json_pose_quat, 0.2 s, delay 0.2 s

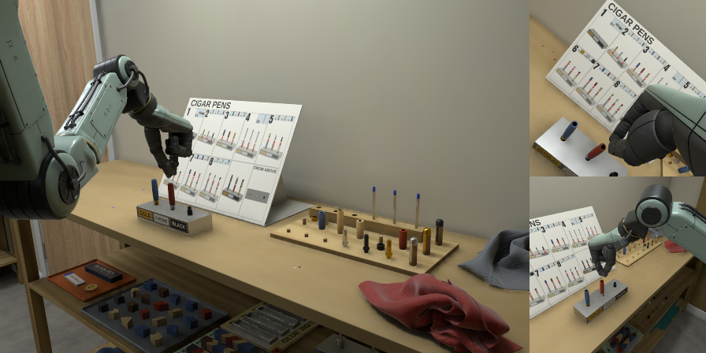R 423 429 138, 5 2 -100, 89 45 5, 0, tips 18 50 148, 22 63 150, 8 54 76, -13 51 67. Camera 134 -702 414, 41 88 -26, 90 -43 -4
{"arm": {"position": [0.423, 0.429, 0.138], "rotation": [0.014, 0.525, 0.851, 0.023], "gripper": 0.000, "thumb": [0.018, 0.050, 0.148], "index": [0.022, 0.063, 0.150], "middle": [0.008, 0.054, 0.076], "ring": [-0.013, 0.051, 0.067]}}

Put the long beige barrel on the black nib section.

{"arm": {"position": [0.430, 0.421, 0.138], "rotation": [0.014, 0.525, 0.851, 0.022], "thumb": [0.020, 0.047, 0.148], "index": [0.023, 0.065, 0.150], "middle": [0.008, 0.054, 0.078], "ring": [-0.013, 0.051, 0.069]}}
